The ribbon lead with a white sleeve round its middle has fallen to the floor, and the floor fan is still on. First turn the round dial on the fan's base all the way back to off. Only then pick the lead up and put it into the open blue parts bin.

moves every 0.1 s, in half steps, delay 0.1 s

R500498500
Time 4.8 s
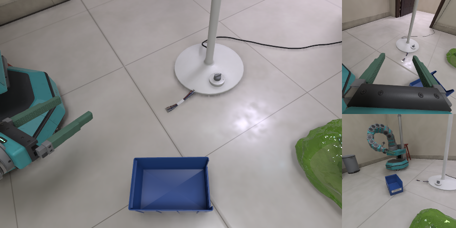C560 R444583304540541582589502455080e376508248

hold
hold
hold
hold
hold
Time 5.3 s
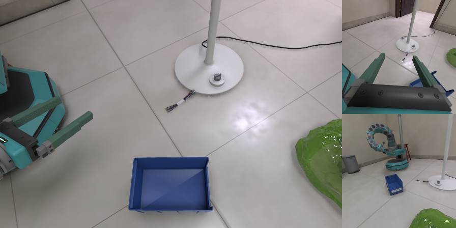C560 R444583304541541582589502455080e376508248

R497500500
R497510500e498514499
R500526500e501532498
R500540500
R500532500e505530496
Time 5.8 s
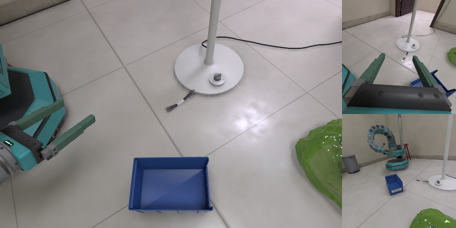C560 R444588304540541582589502455080e376512248

R497516500
Re500504500
R499504502e499506502
R500522500e500524503
R500538500e503542500
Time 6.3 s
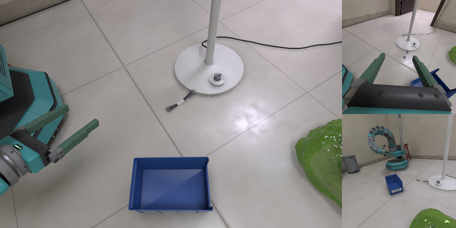C560 R444593304541541582589502455080e376516247

R500542500e500548500
R498542499
Re498524499
R500520500e499526502
R500524500e496530502
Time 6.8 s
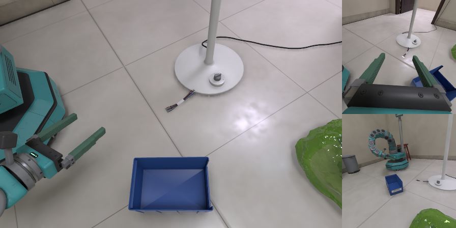C560 R444603304541541582589502455080e376526247

Re498518503
hold
R499498502
hold
hold
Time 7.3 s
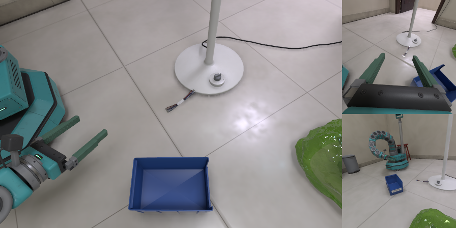C560 R444605304541541582589502455080e376530248

hold
hold
hold
hold
hold
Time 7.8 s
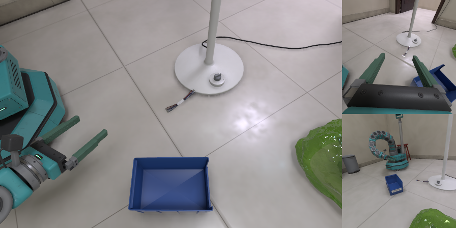C560 R444605304541541582589502455080e376530248

hold
hold
hold
hold
hold
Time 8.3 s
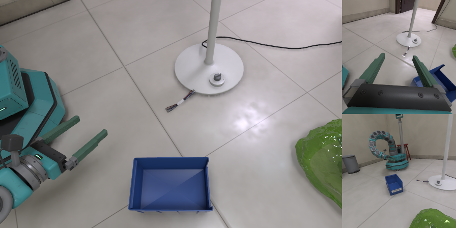C560 R444605304541541582589502455080e376530248

hold
hold
hold
hold
hold
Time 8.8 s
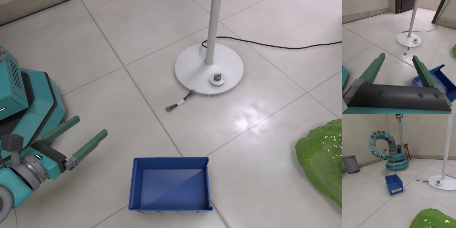C560 R444605304541541582589502455080e376530248

hold
hold
hold
hold
hold
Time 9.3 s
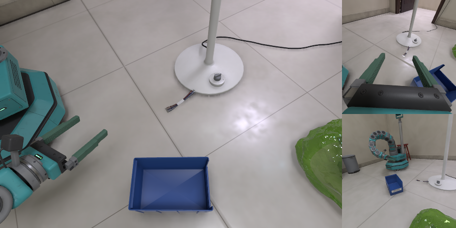C560 R444605304541541582589502455080e376530248

hold
hold
R516502512493504502474
R533508525486510505500
R554510541481516508500
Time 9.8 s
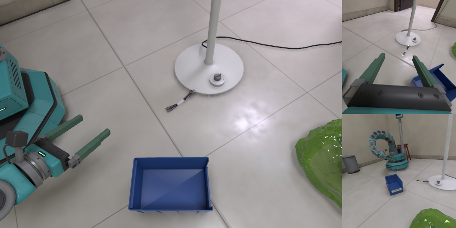C560 R447606306542544579588502453080e376530249

R573514553478522513500
R582516557476526515500
R588516556478530513500
R588514559480532513500
R587514561483532512500
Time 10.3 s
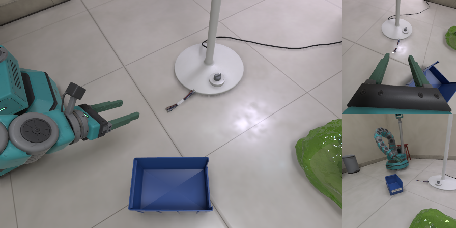C560 R468611320550564559576501435054e391521267

R587514561486532512500
R587516564490532510500
R585518567491532508500
R584518564491534506500
R582520567495532504500
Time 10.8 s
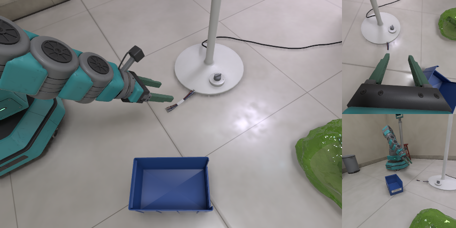C560 R493616337555575536554501416054e413516297

R578524569496532502500
R577524571498532499500
R574524571498530496500
R564530568499526494500
R559524565500522493500
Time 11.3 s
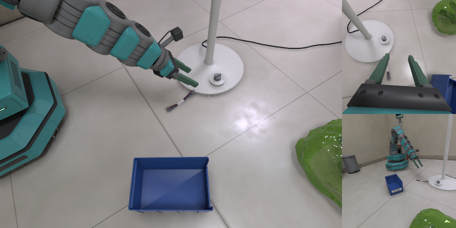C560 R513624356561577518529499404054e430522331

R549526555500520493500
R542520547500516493500
R537518543502512494500
R535526547502512494500
R537532553500514493500
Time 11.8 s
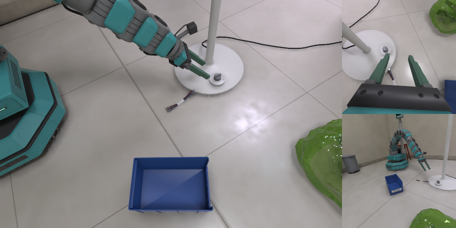C560 R525631369567574509514499401054e437532353

R544542558500514490500
R546558565502516487500
R546568565500516483500
R539576557500512483500
R528566546500508483500
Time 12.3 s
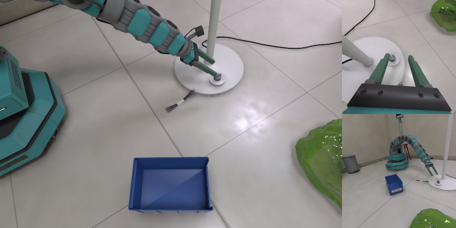C560 R536647384574567500501499400054e442553370

R517550528501506486500e501588516
R510526517
R501510506501500496500
hold
R500502500
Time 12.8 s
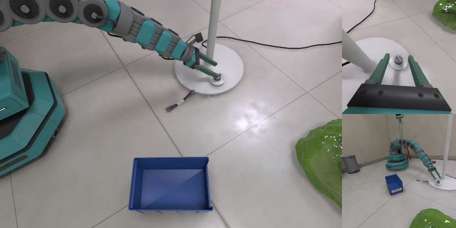C560 R539656389579561497497500400054e442569376

R499500502
hold
hold
hold
R500498500
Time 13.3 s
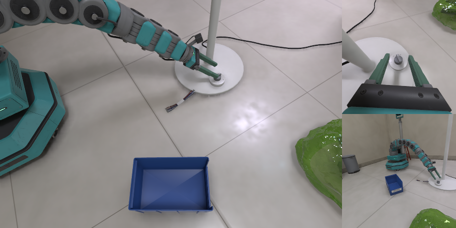C560 R539656389579561497497500400054e442570375

hold
hold
hold
hold
hold
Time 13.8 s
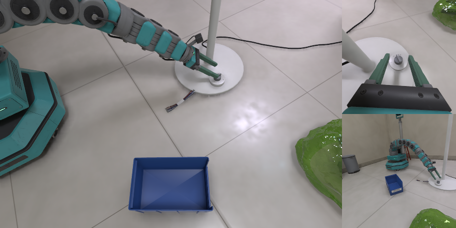C560 R539656389579561498497500400054e442570375

hold
hold
hold
hold
hold
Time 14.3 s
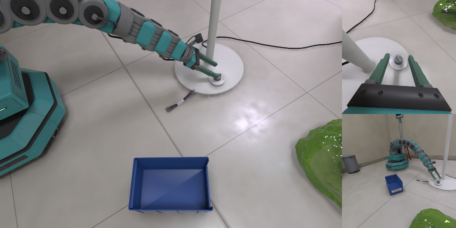C560 R539656389579561498497500400054e442570375

hold
hold
hold
hold
hold
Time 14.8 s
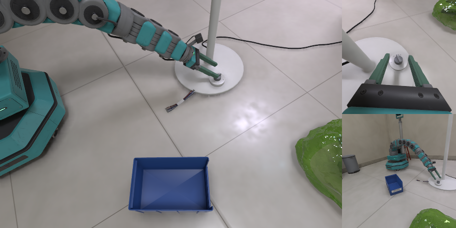C560 R539656389579561498497500400054e442570375

hold
hold
hold
hold
hold
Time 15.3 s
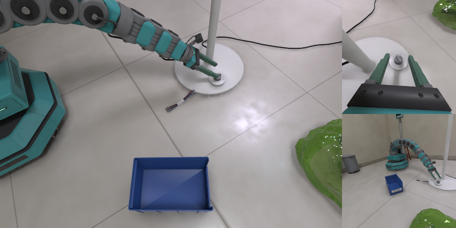C560 R539656389579561498497500400054e442570375

hold
hold
hold
hold
R506512499
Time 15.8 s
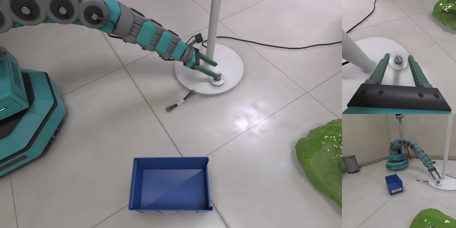C560 R539656389579561498497500400054e442570375

R511526498
R513532500
R517526498
R511526498
R507522498
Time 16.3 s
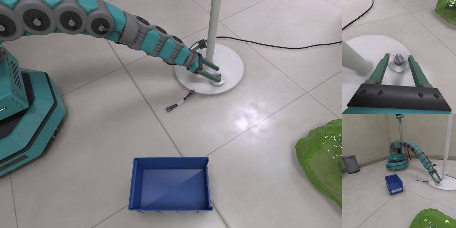C560 R542664389579561498497500400054e444578375

R506508499
hold
hold
hold
hold
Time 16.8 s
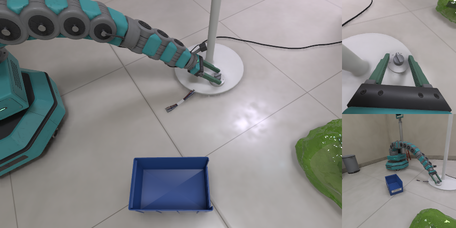C560 R543666389579561498497500400054e444582375

hold
hold
R497496500
hold
hold
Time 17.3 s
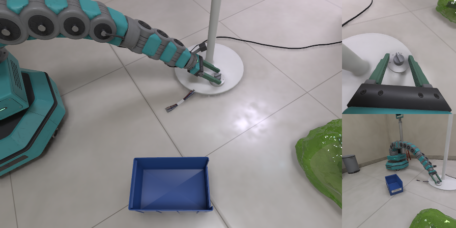C560 R543666389579561498497500400054e444582375

hold
hold
hold
hold
hold
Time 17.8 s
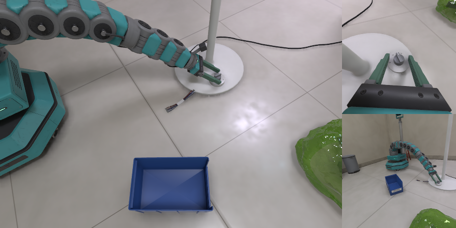C560 R543666389579561498497500400054e444581375

hold
R498498499500500500460
R498498499500500500460
R500496500500500500460
hold
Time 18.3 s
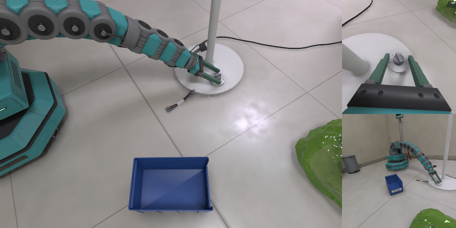C560 R543666389579561498497500400054e444581375

R498498499
R498498499500500500460
R498498499500500500465
hold
R500496500501494498500
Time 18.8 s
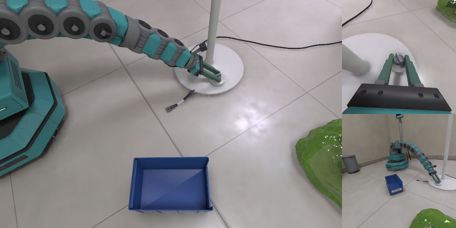C560 R543666389579561498497500400031e444581375

R500496503501480498500
R502496501500470500500
R502498501500466500500
R500498503500466500500
R499498502502466501500
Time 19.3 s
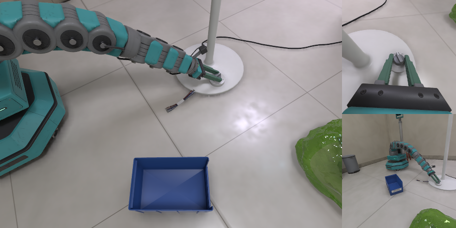C560 R543666389578561515520499402031e446581363

R499498502502466501500
R498498503503466500500
R498498503503466500500
R498498503500466500500
R498498503499468502500
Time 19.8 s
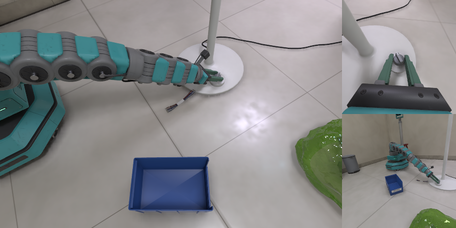C560 R543666390568561541552500414031e448587344

R498498503500470500500
R498498503500478500500
R497498500500490500500
hold
hold
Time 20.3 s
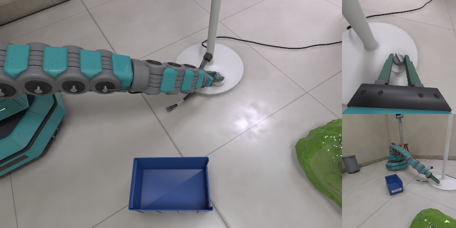C560 R543666391559561553567500426031e451592336

hold
hold
hold
hold
hold
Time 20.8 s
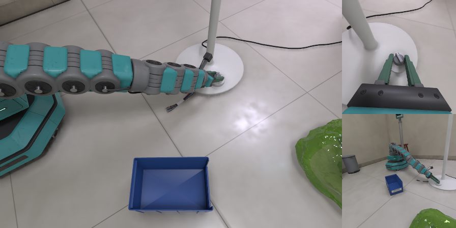C560 R543666391559561553567500426031e451592336

hold
hold
hold
hold
hold
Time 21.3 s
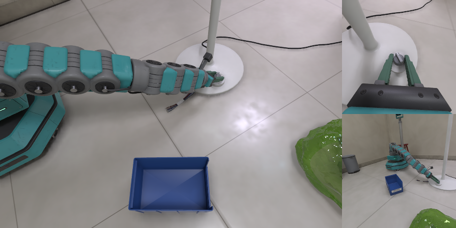C560 R543666391559561553567500426031e451592336

hold
hold
hold
hold
hold
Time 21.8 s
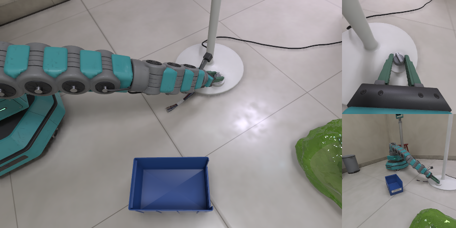C560 R543666391559561553567500426031e451592336

hold
hold
hold
hold
hold
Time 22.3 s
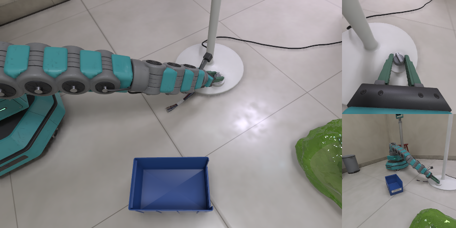C560 R543666391559561553567500426031e451592336

hold
hold
hold
hold
hold
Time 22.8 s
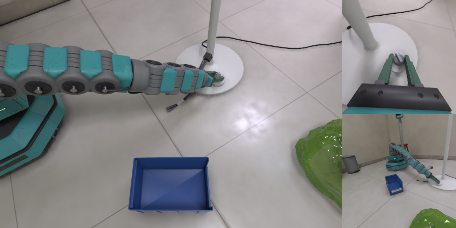C560 R543666391559561553567500426031e451592336

hold
hold
hold
hold
hold
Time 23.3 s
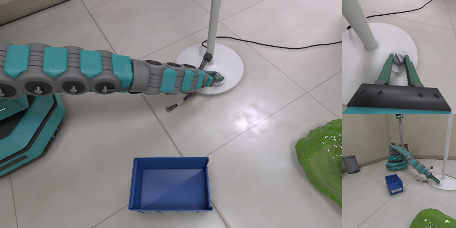C560 R543666391559561553567500426031e451592336

hold
hold
hold
hold
hold
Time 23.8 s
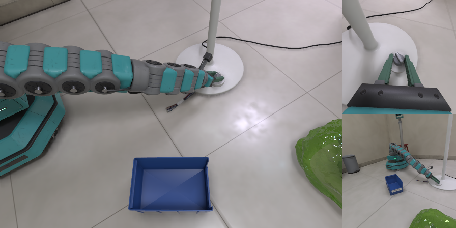C560 R543666391559561553567500426031e451592336

R498498499500500500513
hold
hold
hold
hold
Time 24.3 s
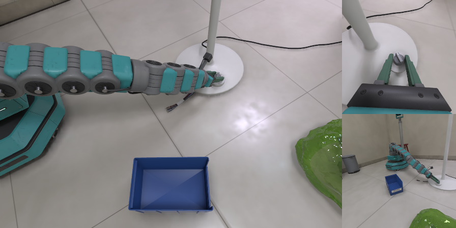C560 R542666391559561553567500426037e451592336

R500496500
R500496500500502500500
R502496501500514500500
R503496500500528500500
R502496497498536499500
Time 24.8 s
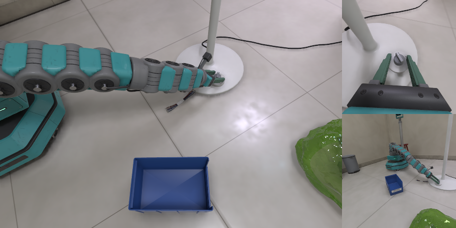C560 R543666391562561549562501421044e450591337

R501496496498538499500
R500498497499536502500
R501496496499536502500
R501496496498538499500
R500496500498538499500
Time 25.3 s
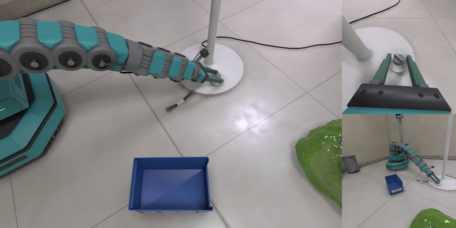C560 R543666389575561526533501405044e447584350

R498498499497538500500
R498498496497536500500
R496496499498524499500
hold
hold
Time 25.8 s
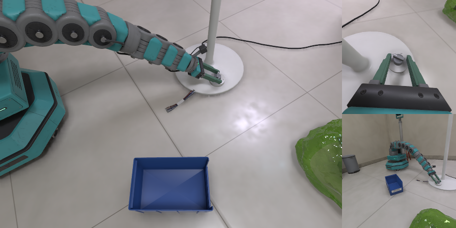C560 R543666389579561505506500400044e445581368

R500496500
hold
R500496500
hold
hold
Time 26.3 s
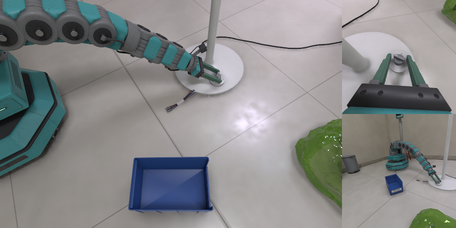C560 R543666389579561505506500400044e445581370

R498498499
hold
hold
R500498500500500500460
R500498500500500500460
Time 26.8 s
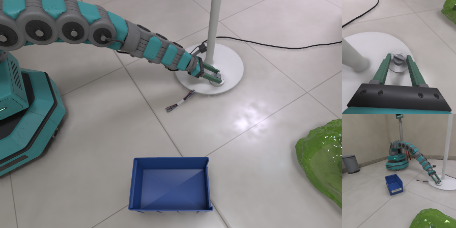C560 R543666389579561504506500400044e445581370

R499496502500500500460
hold
R498498499500500500460
R498498499500500500467
hold
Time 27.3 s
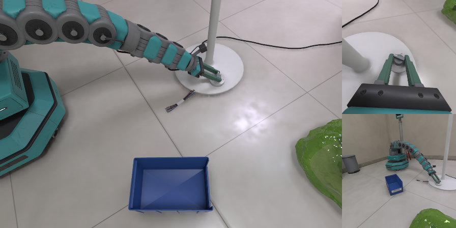C560 R543665389579561504506500400032e445581370

hold
R500498500500496500500
R499498502500482500500
R499498502500470500500
R500498500500466500500
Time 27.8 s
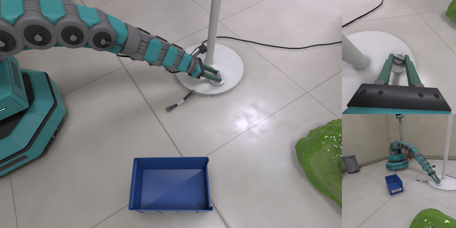C560 R543665389579561512515500401032e446581366

R499498502500464500500
R499498502500464500500
R498498503500466500500
R498498503499466502500
R498498503499466502500
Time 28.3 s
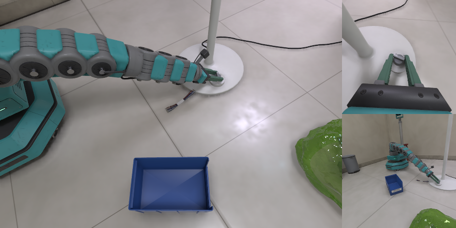C560 R543665390570561538547500412032e448586346

R498498503500466500500
R498498503500470500500
R497498500
R499498502498494499500
hold
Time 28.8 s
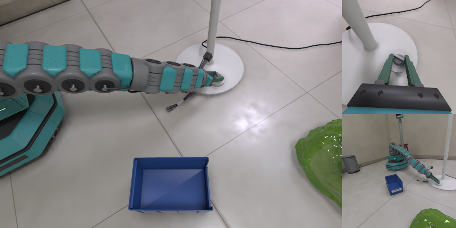C560 R543665390559561552566500425031e451591337

R500498500500500500500
hold
hold
hold
hold
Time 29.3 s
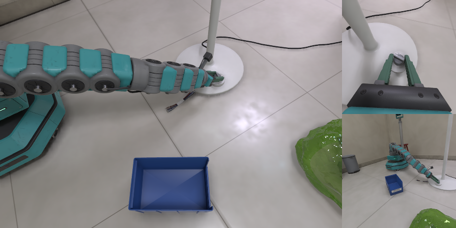C560 R543665390559561553566500425031e451591337

hold
hold
hold
hold
hold
